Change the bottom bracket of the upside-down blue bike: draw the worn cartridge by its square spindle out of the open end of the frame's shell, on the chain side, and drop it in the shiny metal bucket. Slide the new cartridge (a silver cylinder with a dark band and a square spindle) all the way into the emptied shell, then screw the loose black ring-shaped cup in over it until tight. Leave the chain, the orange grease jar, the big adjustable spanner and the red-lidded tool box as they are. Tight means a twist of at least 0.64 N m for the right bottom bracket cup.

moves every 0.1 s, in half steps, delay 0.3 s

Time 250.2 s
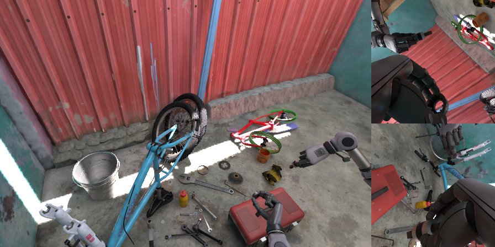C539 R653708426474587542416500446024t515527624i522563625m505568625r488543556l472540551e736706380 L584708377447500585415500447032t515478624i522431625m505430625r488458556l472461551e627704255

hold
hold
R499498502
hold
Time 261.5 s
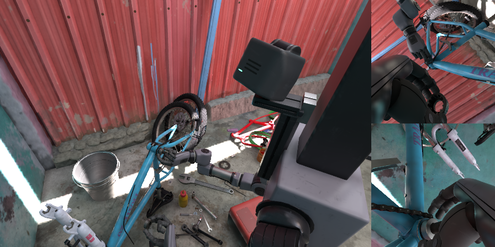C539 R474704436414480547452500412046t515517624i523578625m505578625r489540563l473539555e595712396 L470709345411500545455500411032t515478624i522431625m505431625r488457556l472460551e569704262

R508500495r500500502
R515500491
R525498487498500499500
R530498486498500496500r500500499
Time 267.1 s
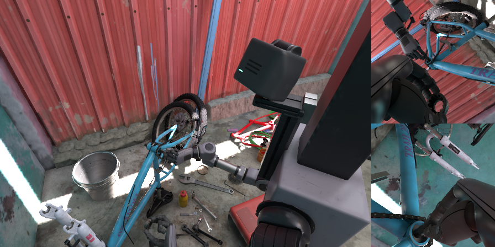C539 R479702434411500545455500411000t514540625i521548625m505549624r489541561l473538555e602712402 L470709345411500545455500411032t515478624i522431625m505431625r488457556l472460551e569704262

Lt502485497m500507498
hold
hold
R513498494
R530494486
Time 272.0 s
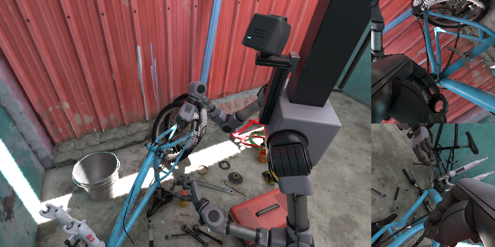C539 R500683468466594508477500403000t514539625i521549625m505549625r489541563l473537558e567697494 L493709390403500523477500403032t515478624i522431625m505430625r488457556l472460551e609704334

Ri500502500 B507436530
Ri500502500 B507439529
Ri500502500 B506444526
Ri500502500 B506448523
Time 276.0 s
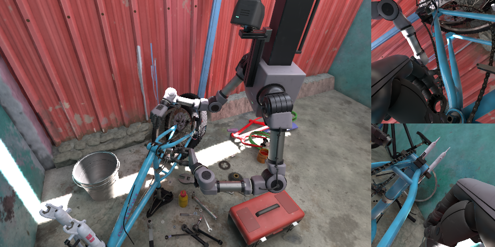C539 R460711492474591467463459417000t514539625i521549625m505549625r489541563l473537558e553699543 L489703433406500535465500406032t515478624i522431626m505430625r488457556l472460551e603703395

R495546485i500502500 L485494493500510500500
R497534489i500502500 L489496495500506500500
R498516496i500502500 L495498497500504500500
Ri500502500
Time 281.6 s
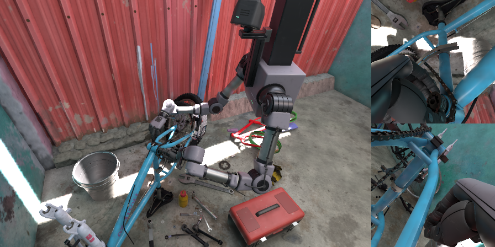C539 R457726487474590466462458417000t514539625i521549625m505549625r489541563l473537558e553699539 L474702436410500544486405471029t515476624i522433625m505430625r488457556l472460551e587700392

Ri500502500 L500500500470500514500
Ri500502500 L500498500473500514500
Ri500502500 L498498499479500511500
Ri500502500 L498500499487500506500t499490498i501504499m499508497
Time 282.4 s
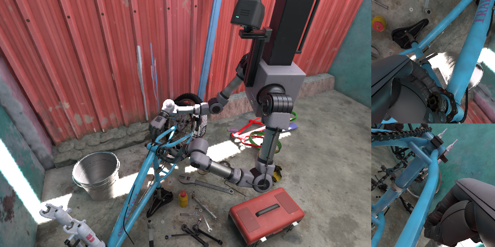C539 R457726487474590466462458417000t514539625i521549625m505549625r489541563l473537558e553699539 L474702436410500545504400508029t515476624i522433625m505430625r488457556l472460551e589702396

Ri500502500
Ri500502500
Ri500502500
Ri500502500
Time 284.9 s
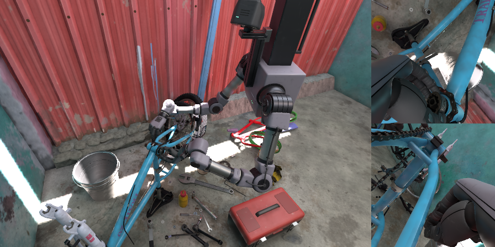C539 R457726487474590466462458417000t514539625i521549625m505549625r489541563l473537558e553699539 L474702436410500544504400508030t515476624i522433625m505430625r488457556l472460551e589702396

Ri500502500
Ri500502500
Ri500502500
Ri500502500
Ri500502500
Ri500502500
Ri500502500
Ri500502500
Ri500502500
Ri500502500
Ri500502500
Ri500502500
Ri500502500
Ri500502500
Ri500502500
Ri500502500
Ri500502500
Ri500502500
Ri500502500 L500498500501506498500
Ri500502500 L498498499504514493500
Ri500502500 L496500495506522487500
Ri500502500 L494500494505528484500
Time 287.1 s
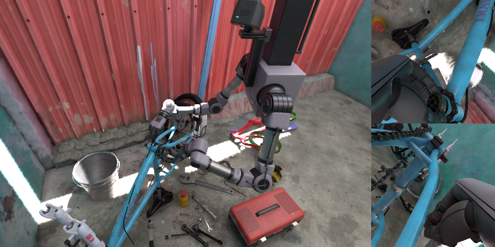C539 R457726488474590466462458417000t514539625i521549625m505549625r489541563l473537558e553699539 L474702436411501546503400508030t515476624i522433625m505430625r488457556l472460551e589702395

Ri500502500 L494498494511528483500t500490498i500504499m500508497
Ri500502500 L495498497515524483500t500489498i500504499m500509497
Ri500502500 L497500498522516483500t500488497i500505499
Ri500502500 L500502500528506485500i500504499
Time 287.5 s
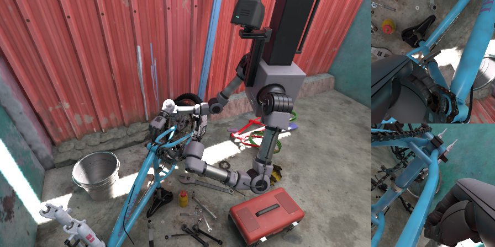C539 R457726487474590466462458417000t514539625i521549625m505549625r489541563l473537558e553699539 L473702436422507562493400503029t515476624i522433625m505430625r488457556l472460551e583698391

Ri500502500 L499502502534500484500i500504499
Ri500502500 L499502502534500484500i500504499m500510497
Ri500502500 L499502502533500485500
Ri500502500 L499502502534500484500
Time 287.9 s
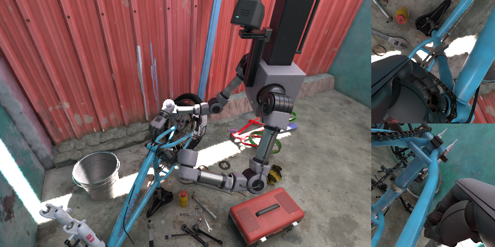C539 R457726487474590466462458417000t514539625i521549625m505549625r489541563l473537558e553699539 L473702436427503568480404483029t515476624i522433625m505430625r488457556l472460551e580697391

Ri500502500 L500504500532500482500
Ri500502500 L500504500533500485500
Ri500502500 L499502502533500485500
Ri500502500 L501502503534500484500
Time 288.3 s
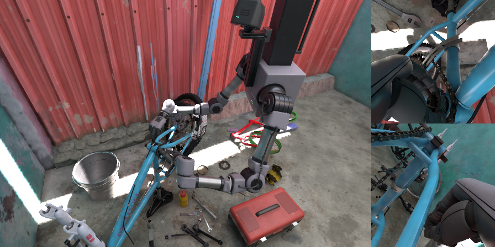C539 R457726487474590466462458417000t514539625i521549625m505549625r489541563l473537558e553699539 L473702436427496568470413462029t515476624i522433625m505430625r488457556l472460551e579698392

Ri500502500 L501502503534500484500
Ri500502500 L501502503531500484500
Ri500502500 L499502502531500484500
Ri500502500 L500502500533500485500
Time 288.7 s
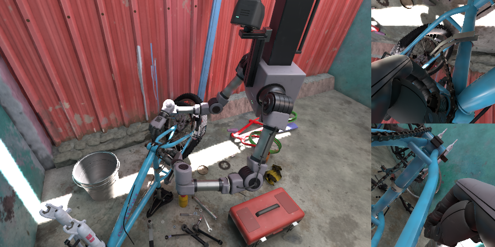C539 R457726487474590466462458417000t514539625i521549625m505549625r489541563l473537558e553699539 L473702436426487566460430441029t515476624i522433625m505430625r488457556l472460551e578699395

Ri500502500 L500502500534500484500
Ri500502500 L501500503534500484500
Ri500502500 L501500503534500484500
Ri500502500 L501502503533500485500
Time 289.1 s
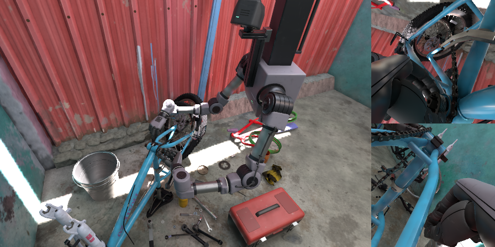C539 R457726487474590466462458417000t514539625i521549625m505549625r489541563l473537558e553699539 L474702436424480562451455425029t515476624i522433625m505430625r488457556l472460551e576701400

Ri500502500 L501502503534500484500
Ri500502500 L500500504532500482500
Ri500502500 L501500503531500484500
Ri500502500 L501500503533500485500
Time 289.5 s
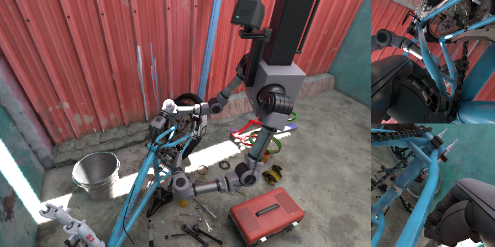C539 R457726487474590466462458417000t514539625i521549625m505549625r489541563l473537558e553699539 L474702436421475556448479417029t515476624i522433625m505430625r488457556l472460551e576702403

Ri500502500 L501500503534500484500t501489498i501503500
Ri500502500 L501500503534500484500t500492499i501502500m500508498
Ri500502500 L501500503531498484500i501502500
Ri500502500 L501500503532498482500i501502499m500507497
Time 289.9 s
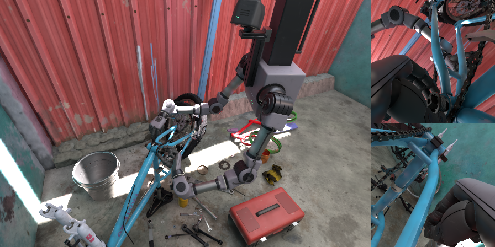C539 R457726487474590466462458417000t514539625i521549625m505549625r489541563l473537558e553699539 L474702437418471549447511416029t515476624i522433625m505431625r488457556l472460551e575705409

Ri500502500 L501500503534500484500i501502499
Ri500502500 L501500503534500484500
Ri500502500 L499498502533500485500
Ri500502500 L501498503533500485500
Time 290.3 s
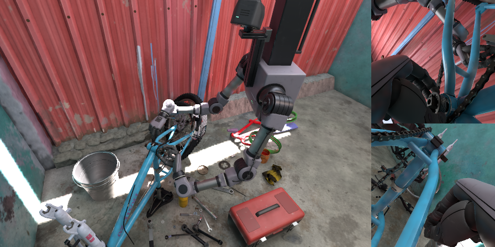C539 R457726487474590466462458417000t514539625i521549625m505549625r489541563l473537558e553699539 L474702437414471541450538422029t515477624i522433625m505431625r488457556l472460551e577707415

Ri500502500 L501500503534500484500
Ri500502500 L501498503534500484500
Ri500502500 L502498501533498485500
Ri500502500 L502498501534498484500
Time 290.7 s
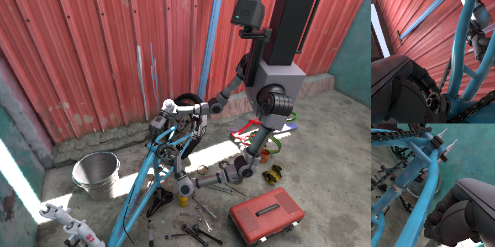C539 R457726487474590466462458417000t514539625i521549625m505549625r489541563l473537558e553699539 L474702437410472534456562435030t515477624i522434625m505431625r488457556l472460551e579709420

Ri500502500 L501498503534500484500
Ri500502500 L501498503531500484500
Ri500502500 L499498502533500485500
Ri500502500 L500498500534500484500
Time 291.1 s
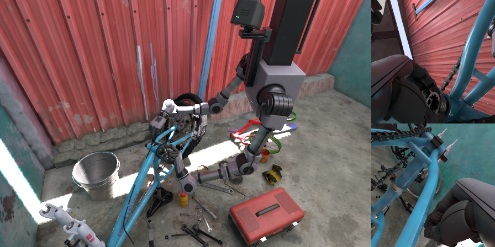C539 R457726487474590466462458417000t514539625i521549625m505549625r489541563l473537558e553699539 L474702437407475528464580451030t515477624i522434625m505431625r488457556l472460551e582710425

Ri500502500 L502498501528500485500
Ri500502500 L502498501521498489500
Ri500502500 L502500501513498494500
Ri500502500
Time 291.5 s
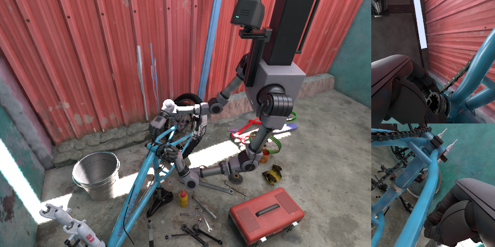C539 R457726487474590466462458417000t514539625i521549625m505549625r489541563l473537558e553699539 L474701437404481523476594475030t515477624i522434625m505431625r488457556l472460551e587711433

Ri500502500
Ri500502500
Ri500502500
Ri500502500
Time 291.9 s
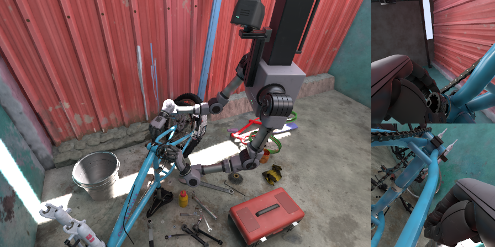C539 R457726487474590466462458417000t514539625i521549625m505549625r489541563l473537558e553699539 L474702437404483521479596481030t515477624i522434625m505431625r488457556l472460551e588712434

Ri500502500
Ri500502500 Lt501491498m499506499
Ri500502500
Ri500502500 L497500501497500501500
Ri500502500 L497500501494498501500
Ri500502500 L497500501492496502500
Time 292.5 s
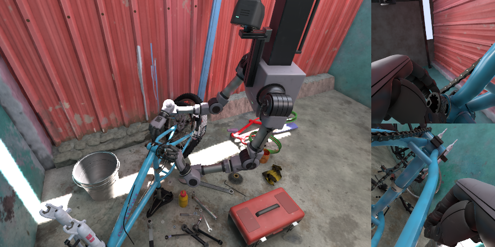C539 R457726487474590466462458417000t514539625i521549625m505549625r489541563l473537558e553699539 L474702437404483521479596480030t515476624i522433625m505430625r488457556l472460551e588712434

Ri500502500 L496500502491496504500
Ri500502500 L496500502487498506500
Ri500502500 L497500501484498507500
Ri500502500 L496500500479500511500
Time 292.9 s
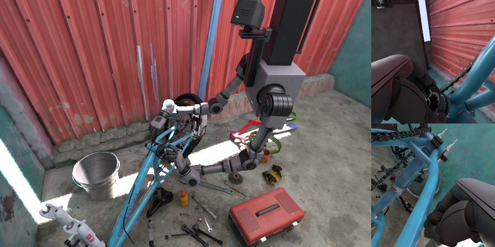C539 R457726487474590466462458417000t514539625i521549625m505549625r489541563l473537558e553699539 L473702438404482520477594475029t515476624i522433625m505430625r488457556l472460551e588712434

Ri500502500 L496502500475500513500t500489498i500503500m499508497
Ri500502500 L496502500472500515500t501488497i500503500m500509497
Ri500502500 L496500500469502516500t500487497i500504499
Ri500502500 L496500500473502514500i500504499
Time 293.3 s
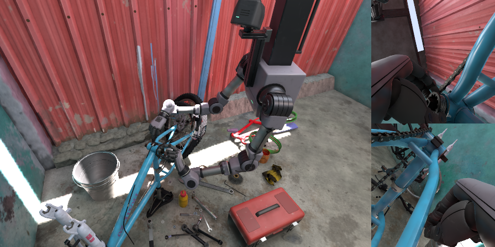C539 R458726487474590466462458417000t514539625i521549625m505549625r489541563l473537558e553699539 L473702438405479521472588462029t515476624i522433625m505431625r488457556l472460551e586711431

Ri500502500 L496500500479500511500i500504499
Ri500502500 L497498501489500507500i500504499
Ri500502500 L497498501
Ri500502500
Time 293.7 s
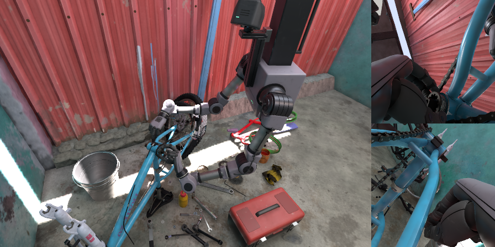C539 R458726487474590466462458417000t514539625i521549625m505549625r489541563l473537558e553699539 L473702438407474527463574444028t516475624i522433625m505431625r488457556l472460551e581710425

Ri500502500
Ri500502500
Ri500502500
Ri500502500 Lt498488497i500504499
Ri500502500
Ri500502500
Ri500502500
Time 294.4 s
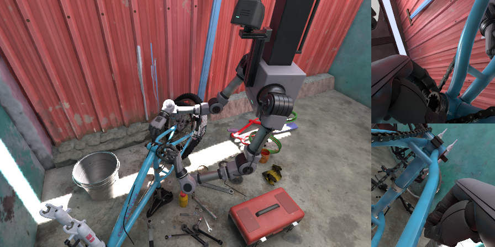C539 R458726487474590466462458417000t514539625i521549625m505549625r489541563l473537558e553699539 L473702438408473527462573443028t516475624i522433625m505431625r488457556l472460551e581710425

Ri500502500
Ri500502500
Ri500502500
Ri500502500
Ri500502500
Ri500502500
Ri500502500
Ri500502500
Ri500502500
Ri500502500
Ri500502500
Ri500502500
Ri500502500
Ri500502500
Ri500502500
Ri500502500
Ri500502500
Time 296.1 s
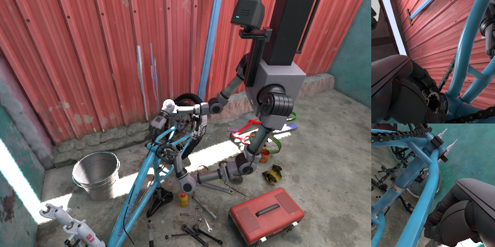C539 R458726487474590466462458417000t514539625i521549625m505549625r489541563l473537558e553699539 L473702438408473527462573443029t515476624i522434625m505431625r488457556l472460551e581710425

Ri500502500 L497498501492500505500
Ri500502500 L496500500479500511500
Ri500502500 L497500498473500514500i501503500
R498500499i500502500 L497500498472500515500
Ri500502500 L497500498473500514500
Ri500502500 L498498499476500511500
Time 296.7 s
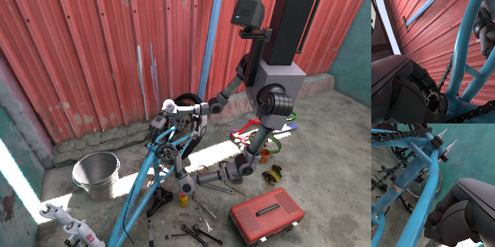C539 R458726487474590466462458417000t514539625i521549625m505549625r489541563l473537558e553699539 L473702438409471531458563435029t515476624i522434625m505431625r488457556l472460551e579709422

Ri500502500 L499498497479500511500
Ri500502500 L499500497482500510500
Ri500502500 L501500498487500506500
Ri500502500 Lt497488497i501503499m500509496
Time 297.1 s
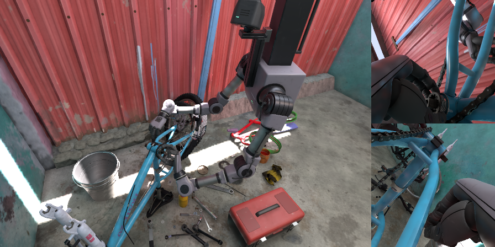C539 R457726487474590466462458417000t514539625i521549625m505549625r489541563l473537558e553699539 L473702438412469536453547425029t516476624i522434625m505431625r488457556l472460551e577708418

Ri500502500
Ri500502500
Ri500502500
Ri500502500
